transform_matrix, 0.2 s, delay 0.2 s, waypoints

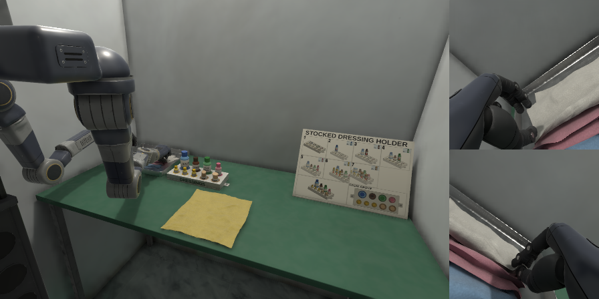R 665 45 35, 58 7 -81, 81 5 59, 0, tips 13 41 123, 25 49 125, 6 58 123, -10 43 56, -22 42 51. L 654 242 79, 40 0 -92, -92 0 -40, 27, tips 15 -26 124, 23 -68 125, 6 -68 125, -10 -40 66, -21 -40 59. Base. Camera -319 -621 541, 89 29 -36, 32 -95 3
right matrix: -0.086 0.809 0.582 0.665 0.996 0.054 0.072 0.045 0.027 0.586 -0.810 0.035; gripper: 0.000; thumb: 0.013 0.041 0.123; index: 0.025 0.049 0.125; middle: 0.006 0.058 0.123; ring: -0.010 0.043 0.056; little: -0.022 0.042 0.051
left matrix: -0.002 -0.915 0.403 0.654 -1.000 0.003 0.003 0.242 -0.004 -0.403 -0.915 0.079; gripper: 0.027; thumb: 0.015 -0.026 0.124; index: 0.023 -0.068 0.125; middle: 0.006 -0.068 0.125; ring: -0.010 -0.040 0.066; little: -0.021 -0.040 0.059
base: 0.000 0.000 0.000

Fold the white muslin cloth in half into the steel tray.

right thumb: 0.016 0.050 0.120; index: 0.022 0.041 0.122; ring: -0.010 0.042 0.056
left matrix: -0.002 -0.948 0.319 0.638 -1.000 0.002 0.000 0.246 0.000 -0.319 -0.948 0.104; index: 0.023 -0.067 0.125; ring: -0.010 -0.041 0.065; little: -0.021 -0.039 0.059
